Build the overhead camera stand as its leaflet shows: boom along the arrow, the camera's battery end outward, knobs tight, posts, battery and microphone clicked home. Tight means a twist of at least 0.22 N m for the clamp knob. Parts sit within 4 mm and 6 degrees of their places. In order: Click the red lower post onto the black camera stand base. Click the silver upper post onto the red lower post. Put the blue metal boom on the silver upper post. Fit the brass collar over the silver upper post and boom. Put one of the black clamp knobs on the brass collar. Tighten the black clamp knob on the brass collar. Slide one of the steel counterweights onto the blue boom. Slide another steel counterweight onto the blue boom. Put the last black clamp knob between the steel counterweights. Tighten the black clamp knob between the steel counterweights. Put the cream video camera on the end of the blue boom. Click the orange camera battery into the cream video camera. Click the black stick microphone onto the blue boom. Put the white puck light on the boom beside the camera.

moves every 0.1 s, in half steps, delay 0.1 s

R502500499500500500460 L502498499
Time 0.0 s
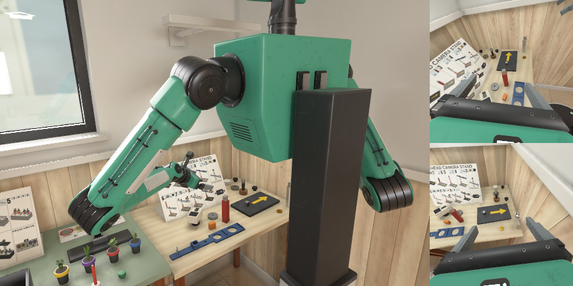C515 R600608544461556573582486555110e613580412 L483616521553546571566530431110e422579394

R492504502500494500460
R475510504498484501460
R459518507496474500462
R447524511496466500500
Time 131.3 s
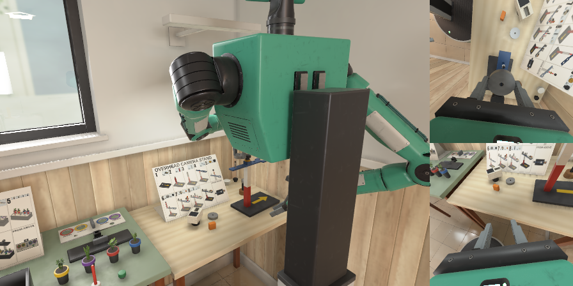C515 R559651507432564535546500589043e656571433 L529608577500600500440500580057e478548498

L498496496
L484498486
L471500474
L470506472501500497500
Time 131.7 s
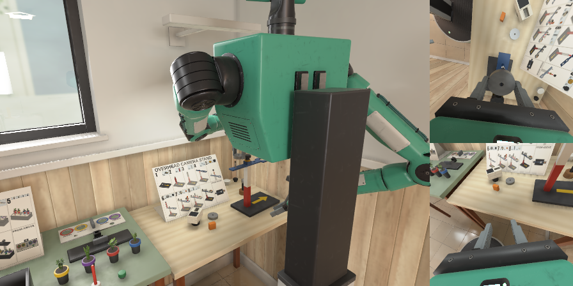C515 R559651507432564535546500589043e657571434 L527608576499600500440500580057e476549498

L478510480
L490508489
hold
hold
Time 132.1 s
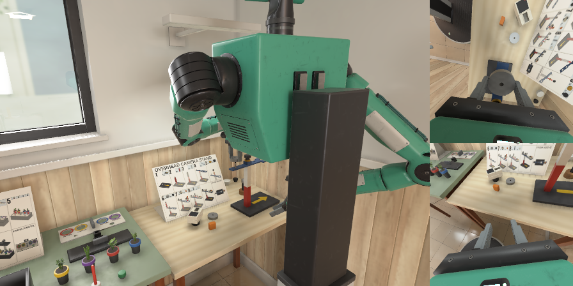C515 R559651507432564535546500589043e657571434 L523610573501600500440500580057e470553495

hold
hold
hold
L495494496
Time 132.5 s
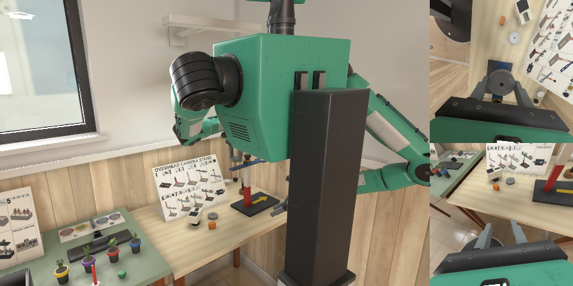C515 R559651507432564535546500589043e657571434 L523610573501600500440500580057e470553495

L495494494
hold
L497496495
hold
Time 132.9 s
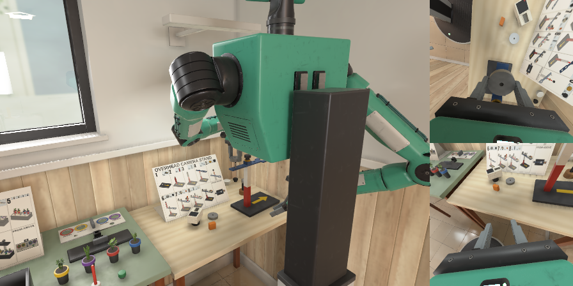C515 R559651507432564535546500589043e657571434 L523610572500600500440500580057e469553495

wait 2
L501496497
L504498498498500501500
L504500498
L501504497
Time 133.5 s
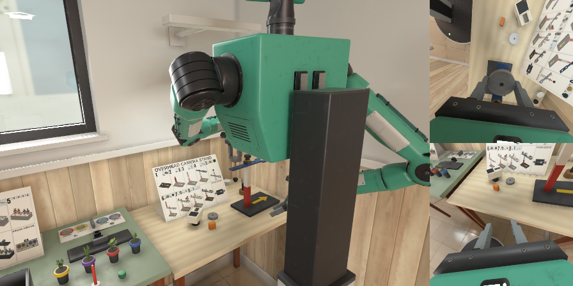C515 R559651507432564535546500589043e657571434 L523611572500600499440501580057e471553495

L498506496
L498508496
L498508496
L500508496
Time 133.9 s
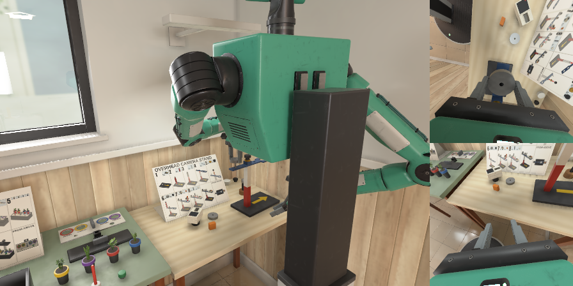C515 R559651507432564535546500589043e657571434 L523612572500600499440501580057e471553495

L500506496
L501508497
L501512497
L499496498
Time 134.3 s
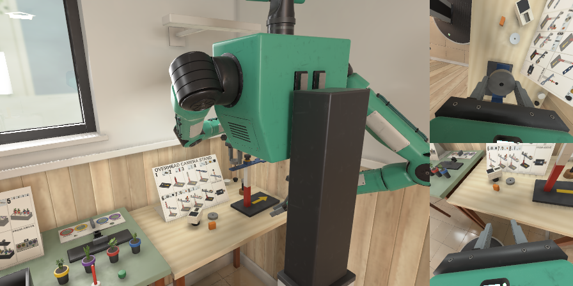C515 R559651507432564535546500589043e657571434 L523614572500600499440500580057e471554495

hold
hold
L499496494
hold
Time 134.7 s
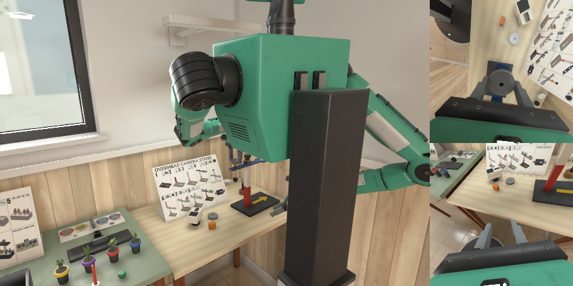C515 R559651508432564535546500589043e657571434 L523614573500600499440501580057e471554495

hold
hold
hold
L498500496
L498506496
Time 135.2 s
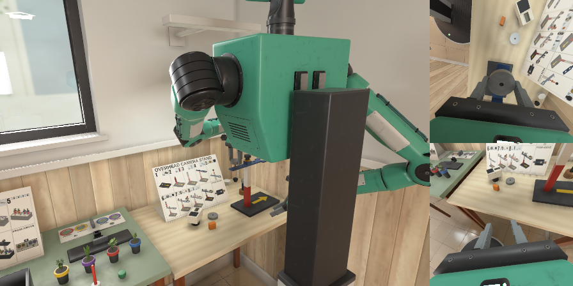C515 R559651507432564535546500589043e657571434 L523614572500600499440501580057e471554494

L498508496502502499500
L498506496
L498506496
L498506496
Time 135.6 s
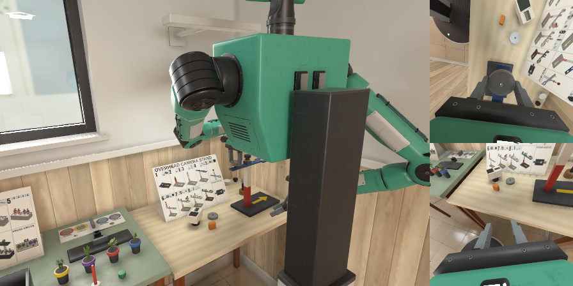C515 R559651507432564535546500589043e657571434 L523616572501600500441501581057e471555494

L498506496
L498506496
L498506496
L500506496
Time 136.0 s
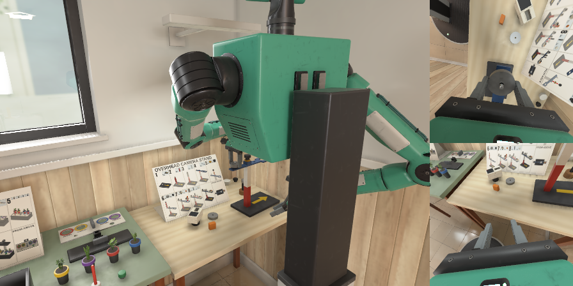C515 R559651507432564535546500589043e657571434 L523619572501600500441501581057e472556493

L500506496
L498506496
L498506496
L498506496
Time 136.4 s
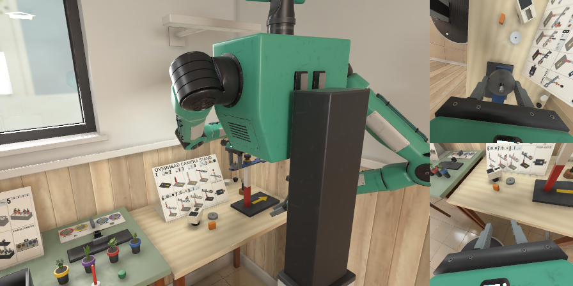C515 R559651507432564535546500589043e657571434 L523621572501600500441500581057e473556493

L500508496
L499496498500500500500
hold
hold
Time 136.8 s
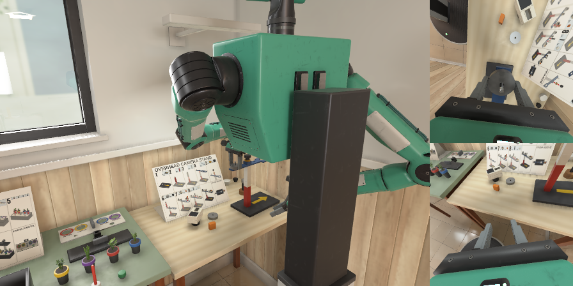C515 R559651507432564535546500589043e657571434 L523621573500600500441500580057e473556493

L500496496
hold
hold
L500498496500500500512
hold
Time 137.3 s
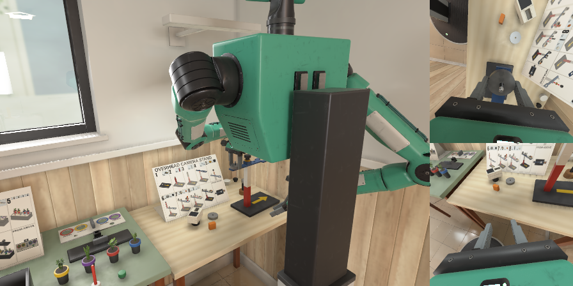C515 R559651507432564535546500589043e657571434 L523621572500600500441500581057e473556493

hold
hold
R499498498500500500535
R487504509501498502500 L498478496
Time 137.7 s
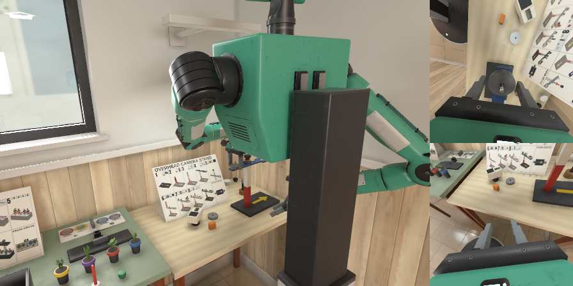C515 R559651507432564535546500589043e657571434 L523621572500600500441500580069e473556493

R469512527502496504500 L498448496
R448522544503492505500 L489430497497504504500
R435528558504490507500 L475426495494514510500
R426530562504488507500 L462450492489522514500
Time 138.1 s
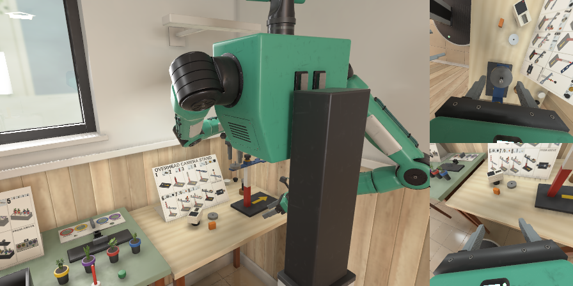C515 R551654515428561533542500591078e654577442 L522610572498600499443500582069e471554494

R423530560502488504500e459554595 L454484490489526517500
R421530556501490502500e445552582 L445506485489528522500
R419530552500490500500e438546576 L439508482490530525500
R418530551501490497500e432542573 L432506476490528525500
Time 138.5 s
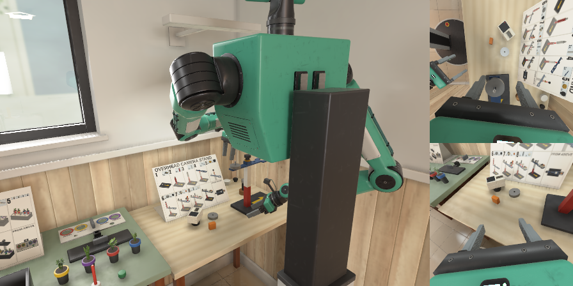C515 R534662528424559528535500594078e645589461 L511607570483598493460500592069e468548497

R418528551501492497500e426538571 L426500473489526528500
R419528552498492496500 L417494468492526529500
R418526555498492496500 L413488466492526529500
R420522559499492494500 L411484462493524530500
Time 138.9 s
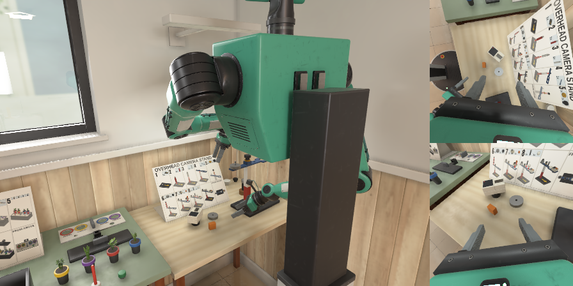C515 R516669540423560523529500596078e630597477 L494607565461592492480500598069e460546496

R424516563499494489500 L413482461496524531500e440476488
R432506568497496486500 L421482459498524530500
R441498573496498484500e415502566 L427480459498522530500
R452504560497498486500 L442478456499524530500e453468491
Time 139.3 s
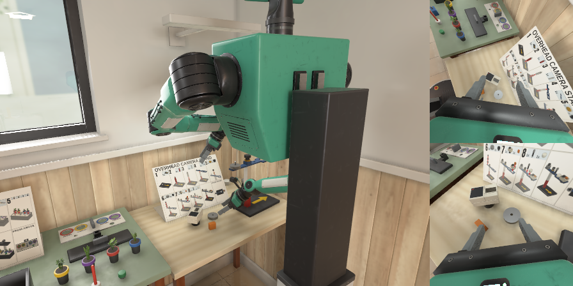C515 R499672557428567518525500597078e606601494 L474603556438579500500500600069e443541491

R466516540497500490500 L457478455501524529500e457444499
R482514518 L472480458502520526500e472438507
R496504505 L483484466501516520500e488446511
R502500499502500499500 L491490478501510511500e496464509
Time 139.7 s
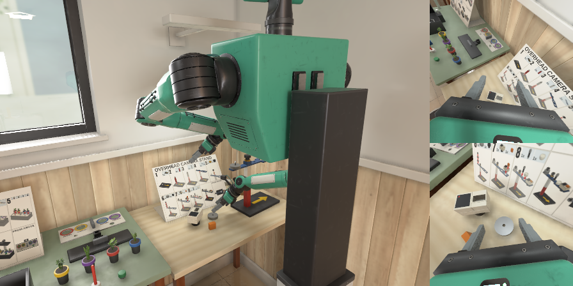C515 R494675563431571517525500597078e599600500 L467600549426567511515500599069e436532491

R503498496
R501498497
hold
L501498497
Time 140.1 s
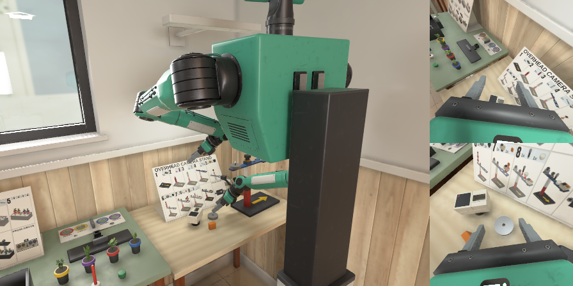C515 R494675563432571518525500597078e599601500 L466599547425565514518500598069e435527492

hold
hold
R498496496 L505498497
R498496496 L505498497
hold
